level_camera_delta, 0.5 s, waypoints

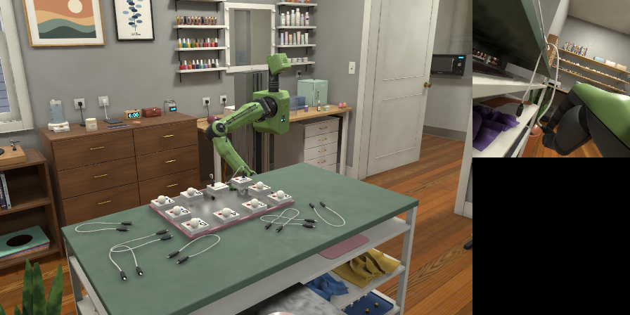R -69 728 1590, -31 75 -58, -68 -60 -43, 0, tips 15 37 124, 16 59 125, 7 45 63, -10 43 56. Base. Camera 1415, -1 29 96, 100 2 0

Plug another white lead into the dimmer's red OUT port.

R487483557498512512500t501513496i502488495m500500500r500500500 B500500500
